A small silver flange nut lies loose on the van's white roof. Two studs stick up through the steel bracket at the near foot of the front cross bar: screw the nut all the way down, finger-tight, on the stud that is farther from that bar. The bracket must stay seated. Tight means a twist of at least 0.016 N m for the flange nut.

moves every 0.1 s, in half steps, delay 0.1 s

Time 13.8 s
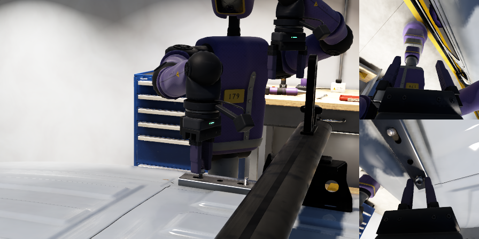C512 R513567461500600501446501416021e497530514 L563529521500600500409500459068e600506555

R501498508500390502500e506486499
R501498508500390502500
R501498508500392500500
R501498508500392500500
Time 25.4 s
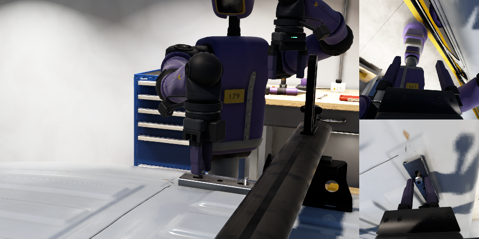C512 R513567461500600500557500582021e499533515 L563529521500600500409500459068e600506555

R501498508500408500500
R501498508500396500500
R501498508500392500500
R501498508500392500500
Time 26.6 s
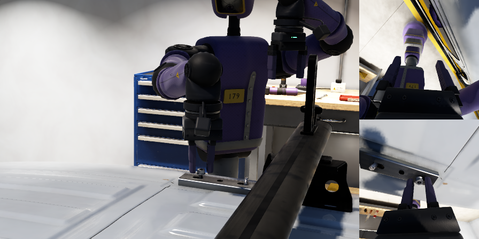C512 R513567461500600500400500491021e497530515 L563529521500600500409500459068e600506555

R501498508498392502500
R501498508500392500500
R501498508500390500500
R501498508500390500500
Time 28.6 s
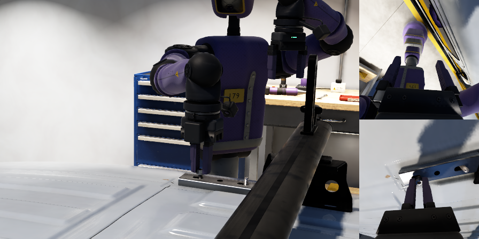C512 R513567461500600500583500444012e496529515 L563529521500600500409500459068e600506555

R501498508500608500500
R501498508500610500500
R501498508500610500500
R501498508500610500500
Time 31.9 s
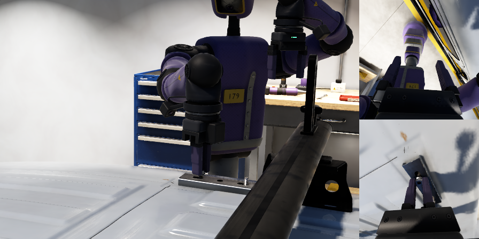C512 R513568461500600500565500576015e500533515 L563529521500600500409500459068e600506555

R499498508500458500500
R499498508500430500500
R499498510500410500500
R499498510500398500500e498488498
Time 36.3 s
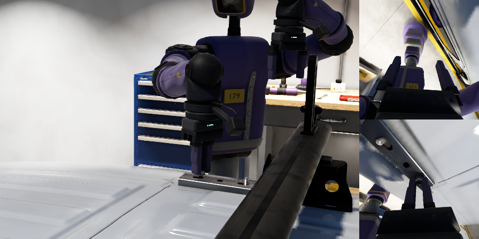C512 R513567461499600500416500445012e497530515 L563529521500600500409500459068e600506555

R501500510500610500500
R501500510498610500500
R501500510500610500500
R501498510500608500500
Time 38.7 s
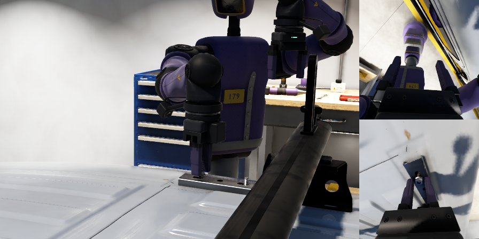C512 R513568461500600500553500585021e498533515 L563529521500600500409500459068e600506555

R501498508500396500500
R499498508500392500500
R499498508500392500500
R501498508500392500500
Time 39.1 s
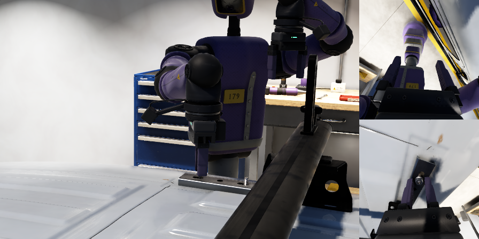C512 R513568461500600500480500598021e498532515 L563529521500600500409500459068e600506555

R501498508500390500500
R501498508500390500500
R501498508500390500500
R501498510500392500500
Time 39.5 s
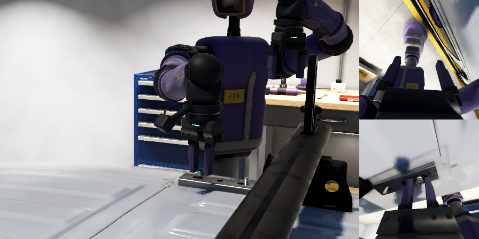C512 R513568461500600500420500560021e497531515 L563529521500600500409500459068e600506555

R499498510500392500500
R499500508500390500500
R501498508498390500500
R501498508500390502500
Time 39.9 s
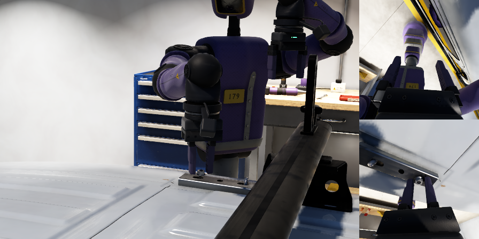C512 R513568461500600500404500471021e497531515 L563529521500600500409500459068e600506555

R501500508500392502500
R501498508500392500500
R499498508500390500500e504486498
R499498508500390500500
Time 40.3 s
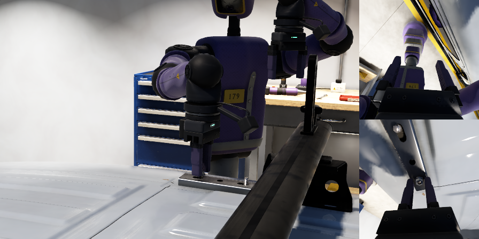C512 R513568461500600500457500410021e497530515 L563529521500600500409500459068e600506555

R499498508498392500500
R501498508498392500500
R501498508500390500500
R501498508500390500500
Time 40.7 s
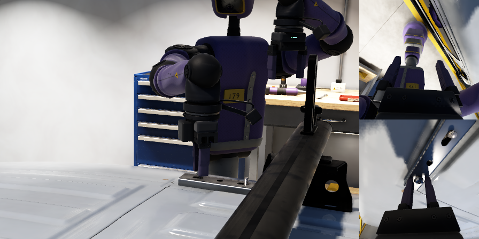C512 R513568461500600500538500407021e495529515 L563529521500600500409500459068e600506555

R501498508500394500500
R501498508500406500500
R501498508498422500479
R499498508498456500500
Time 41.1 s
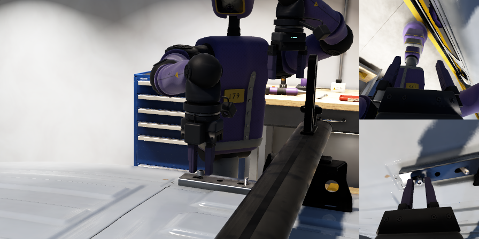C512 R513568461500600501589500454021e496529515 L563529521500600500409500459068e600506555

hold
R501498508500504500500
R501498508500516500500
R501498508500542500500
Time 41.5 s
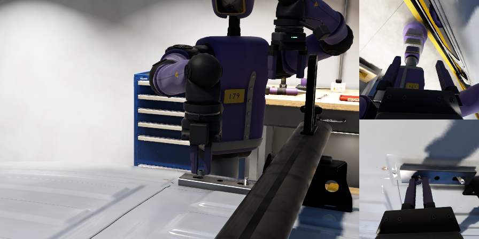C512 R513568461500600500598500479012e495529515 L563529521500600500409500459068e600506555

R501498508500570500500
R499498508500590500500
R499498508500602500500
R499498508500608500500
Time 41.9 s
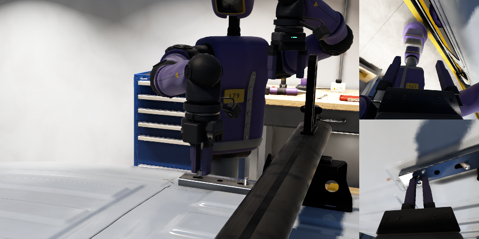C512 R513568461500600500577500436012e495529515 L563529521500600500409500459068e600506555

R499498508500610500500
R499498508500608500500e510494499
R499498508500608500500e510494499
R499498508500608500500e512498499
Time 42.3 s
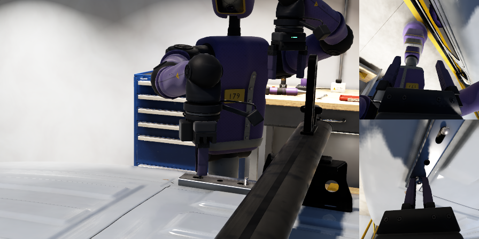C512 R513568461500600500505500400012e496530515 L563529521500600500409500459068e600506555

R499498508500608500500e512498499
R499498508500610500500
R499498508500610500500
R501498510500608500500
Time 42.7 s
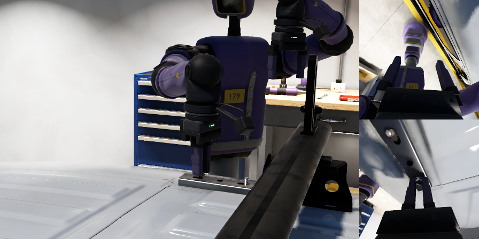C512 R513568461500600500430500429012e496530515 L563529521500600500409500459068e600506555

R501498510500608500500
R501498510500608500500
R501498510498608500500
R501498510498610500500
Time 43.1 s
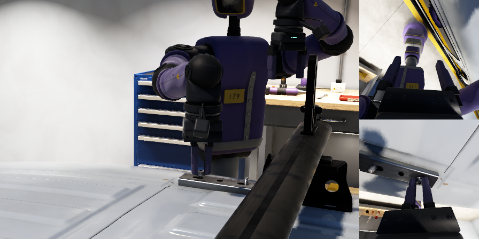C512 R513568461500600500400500503012e497531515 L563529521500600500409500459068e600506555

R501498510500610498500
R501498510500608498500
R501498508500608500500
R501498508500608500500
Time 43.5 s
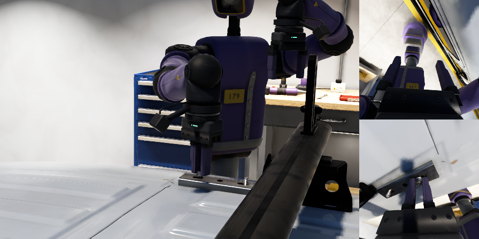C512 R513568461500600500435500576012e497532515 L563529521500600500409500459068e600506555

R501498508498608500500
R501498508498608500500e504496500
R501498508498606498500
R501498508498596500500
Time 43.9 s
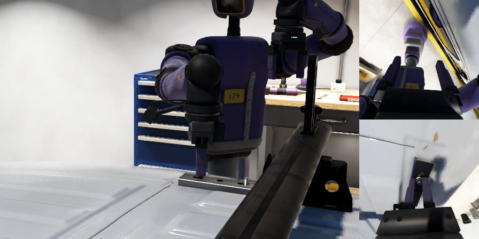C512 R513568461500600500512500599012e498532515 L563529521500600500409500459068e600506555

R501498508500578500500
R501498508500544500500
R501498508500514500500
hold
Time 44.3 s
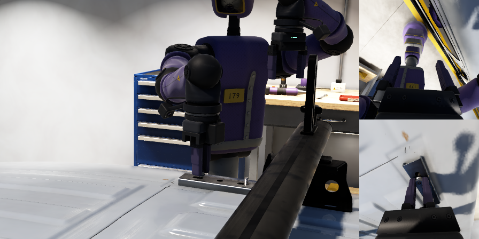C512 R513568461500600500562500579012e499533515 L563529521500600500409500459068e600506555

hold
R501498508498500500510
R501498508498498500509
R501498508500494500500
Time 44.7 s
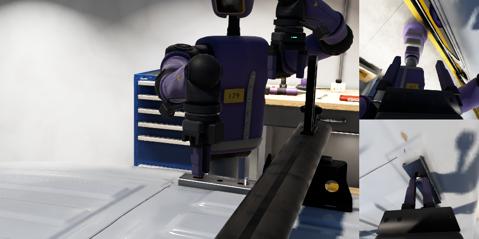C512 R513568461500600500564500577018e498533515 L563529521500600500409500459068e600506555

R501498508500486500500
R501498508500458500500
R499498508500430500500
R499498508500410500500
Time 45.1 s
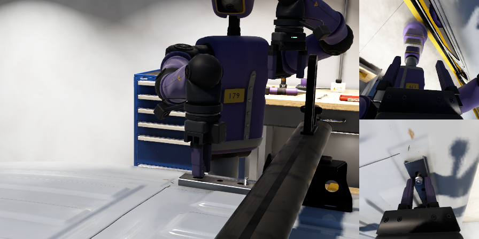C512 R513568461500600500544500590021e498533515 L563529521500600500409500459068e600506555

R501498508500396500500
R501498508500392500500
R499498508500392500500
R499498508500390500500
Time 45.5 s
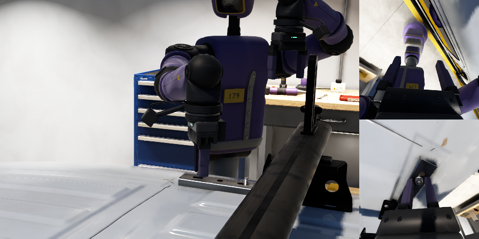C512 R513568461500600500468500595021e498532515 L563529521500600500409500459068e600506555

R501498508500390500500
R501498508500392500500
R501498508500390500500
R499498508500390500500
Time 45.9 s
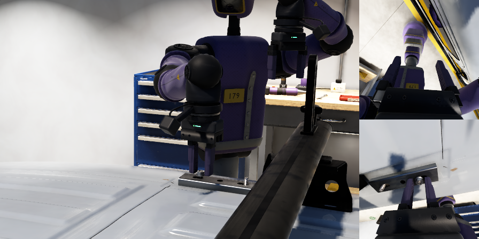C512 R513568461500600500408500540021e498531515 L563529521500600500409500459068e600506555

R499498508500392500500
R501498508498392500500
R501498510498390500500
R501498510500390502500e502488498
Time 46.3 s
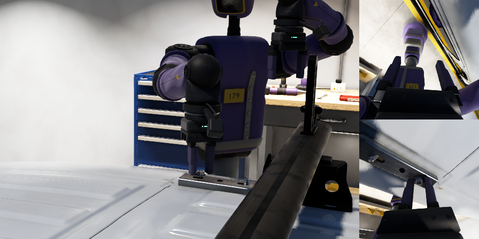C512 R513568461500600500409500459021e497531515 L563529521500600500409500459068e600506555

R501498508500392502500
R499498508500392500500
R501498508500390500500
R501498508500390500500
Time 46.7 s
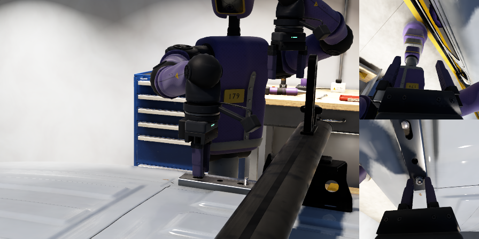C512 R513568461500600500459500409021e496530515 L563529521500600500409500459068e600506555

R501498508500392500500
R501498508498392500500
R501498508498392500500
R499498508500390500500
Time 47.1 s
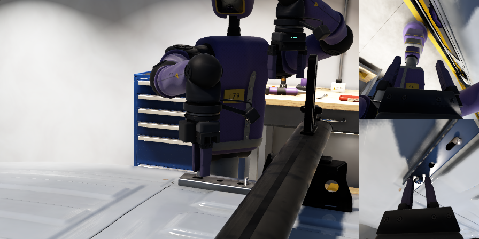C512 R513568461500600500549500413021e495529515 L563529521500600500409500459068e600506555

R499498506500392500500
R501498506498406500500
R501498508498422500479
R499498508500456500500
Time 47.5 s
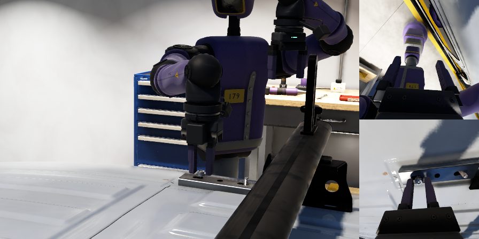C512 R513568461500600500595500470021e495529515 L563529521500600500409500459068e600506555

hold
R501498508500504500500
R501498508500514500500
R501498508500540500500
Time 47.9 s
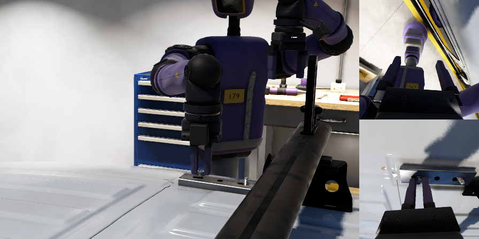C512 R513568461500600500598500480012e496529515 L563529521500600500409500459068e600506555

R501498508498566500500
R501498508500584500500
R501498508500596500500
R501498508500600500500
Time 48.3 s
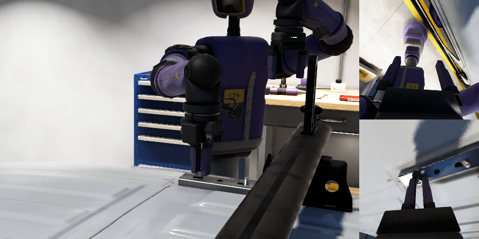C512 R513568461500600500580500440012e496529515 L563529521500600500409500459068e600506555

R501498508500600500500e508494501
R501498508500602500500
R501498508500602500500
R501498508500602500500
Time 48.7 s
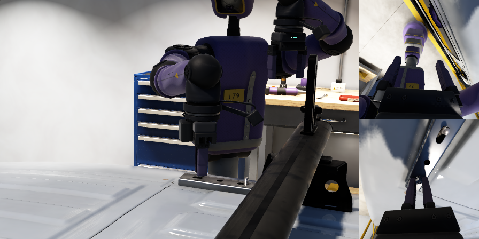C512 R513568461500600500506500400012e496529515 L563529521500600500409500459068e600506555

R501498508500602500500
R501498508500600500500
R501498508500600500500
R501498508500600500500
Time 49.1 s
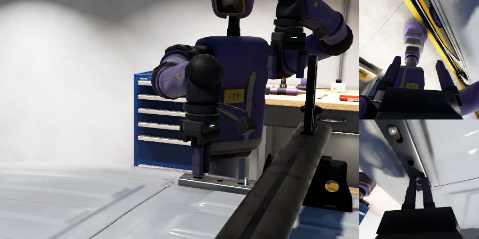C512 R513568461500600500435500424012e496530515 L563529521500600500409500459068e600506555

R501498508498602498500
R501498508498602498500
R501498508500602500500
R501498508500602500500
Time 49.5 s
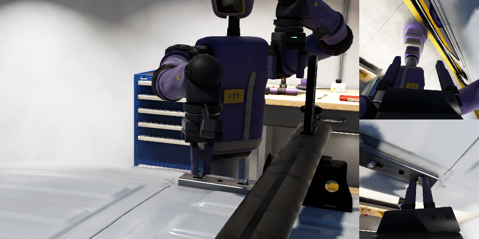C512 R513568461500600500400500491012e497531515 L563529521500600500409500459068e600506555

R501498508500600498500
R501498508500600498500e506492501
R501498508498602500500
R501498508498602500500
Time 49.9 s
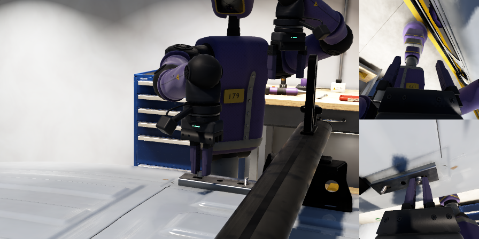C512 R513568461500600500422500563012e497531515 L563529521500600500409500459068e600506555

R501498508500600500500
R501498508500600500500
R501498508498602500500
R501498508498602500500
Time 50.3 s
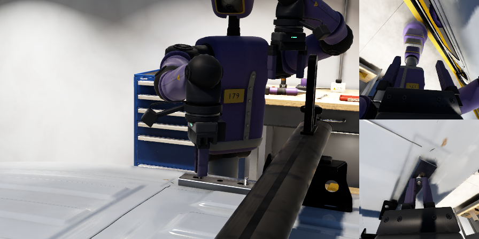C512 R513568461500600500488500599012e498532515 L563529521500600500409500459068e600506555

R501498508500598500500
R501498508500588500500
R501498508498572500500
R501498508498542500500
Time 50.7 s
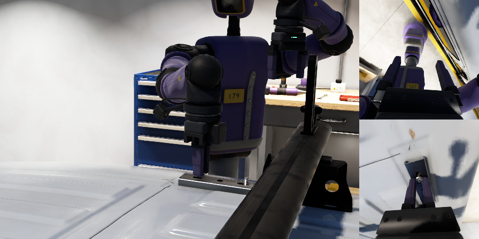C512 R513568461500600501550500587012e499533515 L563529521500600500409500459068e600506555

hold
hold
R501498508500500500500
hold
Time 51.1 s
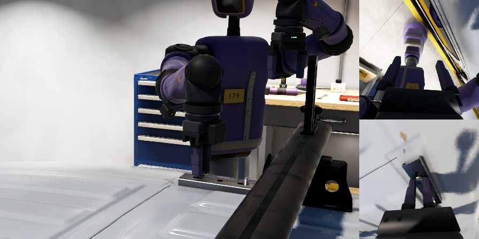C512 R513568461500600500565500576012e499533515 L563529521500600500409500459068e600506555

hold
R501498508500498500510
R501498508500498500509
R501498508498494500500
R499498508500486500500
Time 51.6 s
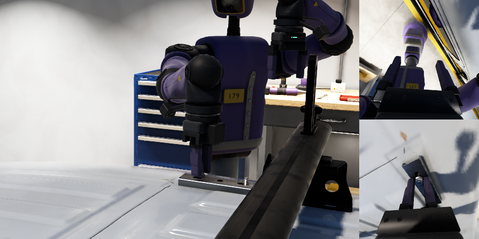C512 R513568461500600500564500577022e499533515 L563529521500600500409500459068e600506555

R499498508500460500500
R501498508500430500500
R499500508500408500500
R499498508500396500500
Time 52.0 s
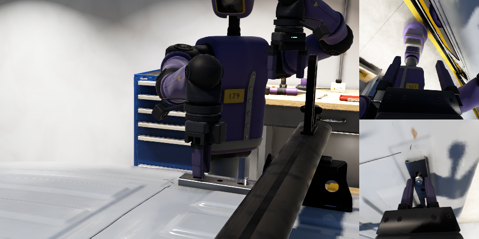C512 R513568461500600500546500589021e499533515 L563529521500600500409500459068e600506555

R501498508500392500500
R501498508500392500500
R501498510500390500500
R501498510500390500500e498488500
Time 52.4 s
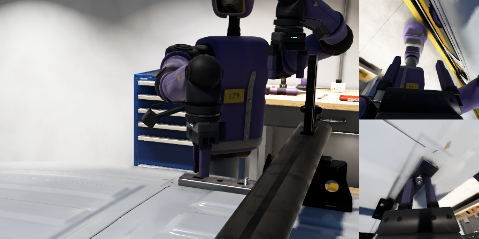C512 R513568461500600500460500592021e498532515 L563529521500600500409500459068e600506555

R499498508500392500500
R499498508500392500500
R501498508500390500500
R501498508500390500500
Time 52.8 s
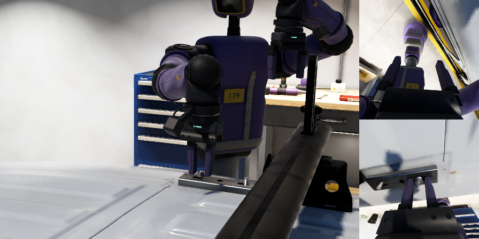C512 R513568461500600500405500532021e497531515 L563529521500600500409500459068e600506555

R501498508500392500500
R501498508500392500500
R501498508500390500500
R499498508498390500500
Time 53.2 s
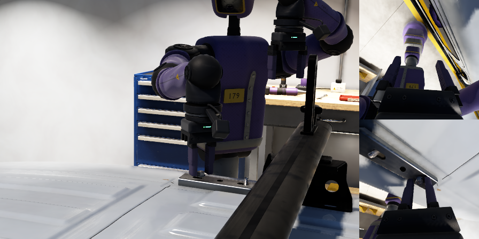C512 R513568461500600500413500451021e496530515 L563529521500600500409500459068e600506555

R499498508498392500500
R501498508500390502500
R501498508500390502500
R501498508500390500500
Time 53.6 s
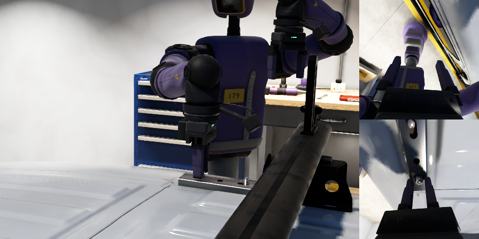C512 R513568461500600500477500403021e496530515 L563529521500600500409500459068e600506555

R501498508500392500500
R501498508498392500500
R501498508498390500500
R499498508500392500500
